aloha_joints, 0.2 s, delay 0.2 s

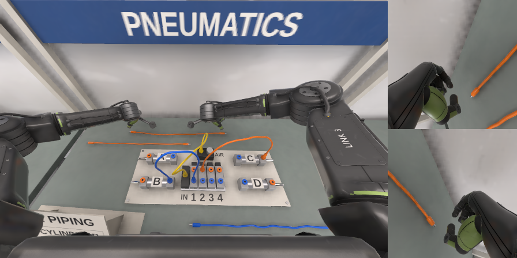R joints 92 16 -118 87 51 -81 68, 561 -147 926, -4 -56 -82, 100 5 -8, 6, tips 18 32 106, 18 63 107, 6 43 75, -10 40 66, -22 39 60. L joints 83 47 -105 93 35 -71 45, 571 338 926, -1 58 -81, -99 11 9, 5, tips 18 -32 106, 18 -62 108, 7 -43 74, -10 -40 66, -21 -39 59. Torso joints 479. Base. Head 0 50. Camera 103 2 1443, 64 0 -77, 0 -100 0
[1.449, 0.822, -1.824, 1.630, 0.619, -1.241, 0.787, 0.06, 0.018, -0.032, 0.106, 0.018, -0.062, 0.108, 0.007, -0.043, 0.074, -0.010, -0.040, 0.066, -0.021, -0.039, 0.059, 1.612, 0.284, -2.066, 1.514, 0.882, -1.411, 1.184, 0.07, 0.018, 0.032, 0.106, 0.018, 0.063, 0.107, 0.006, 0.043, 0.075, -0.010, 0.040, 0.066, -0.022, 0.039, 0.060, 0.479, 0.000, 0.000, 0.000, 0.001, 0.872]

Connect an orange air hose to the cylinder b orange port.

[1.410, 0.803, -1.828, 1.598, 0.589, -1.229, 0.811, 0.07, 0.018, -0.031, 0.107, 0.018, -0.063, 0.108, 0.007, -0.043, 0.075, -0.010, -0.040, 0.067, -0.021, -0.039, 0.059, 1.577, 0.270, -2.083, 1.484, 0.855, -1.390, 1.204, 0.08, 0.017, 0.032, 0.106, 0.017, 0.063, 0.108, 0.006, 0.043, 0.075, -0.010, 0.040, 0.065, -0.022, 0.039, 0.060, 0.479, 0.000, 0.000, 0.000, 0.001, 0.872]
